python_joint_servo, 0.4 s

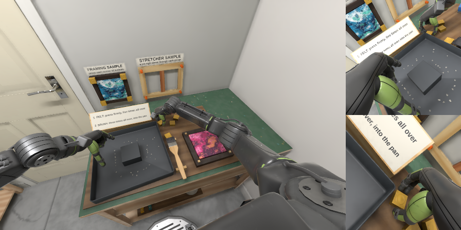R joints 52 25 -56 67 42 -54 19, 634 -150 832, -1 1 -100, 96 28 -1, 38, tips 15 19 124, 24 72 126, 6 73 125, -10 40 66, -22 39 59. L joints 68 57 -78 121 59 -54 55, 446 119 961, -10 -28 -95, -94 33 0, 71, tips 16 12 123, 15 -106 124, 6 -44 74, -10 -40 67, -21 -39 60. Torso joints 457. Base. Camera 100 -28 1429, 66 -25 -71, -35 -94 0
right.servo_j([0.910, 0.432, -0.973, 1.167, 0.741, -0.947, 0.329])
right.gripper.move(0.038)
right.move_thumb(0.015, 0.019, 0.124)
right.move_index(0.024, 0.072, 0.126)
right.move_middle(0.006, 0.073, 0.125)
right.move_ring(-0.010, 0.040, 0.066)
right.move_little(-0.022, 0.039, 0.059)
left.servo_j([1.182, 0.988, -1.361, 2.108, 1.025, -0.936, 0.963])
left.gripper.move(0.071)
left.move_thumb(0.016, 0.012, 0.123)
left.move_index(0.015, -0.106, 0.124)
left.move_middle(0.006, -0.044, 0.074)
left.move_ring(-0.010, -0.040, 0.067)
left.move_little(-0.021, -0.039, 0.060)
torso.move(0.457)
base.move(0.000, 0.000, 0.000)

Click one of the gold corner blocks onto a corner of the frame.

right.servo_j([0.903, 0.429, -0.974, 1.157, 0.736, -0.934, 0.326])
right.gripper.move(0.025)
right.move_thumb(0.015, 0.025, 0.124)
right.move_index(0.024, 0.063, 0.126)
right.move_middle(0.006, 0.065, 0.125)
right.move_little(-0.021, 0.039, 0.059)
left.move_thumb(0.015, 0.012, 0.123)
left.move_ring(-0.010, -0.040, 0.066)
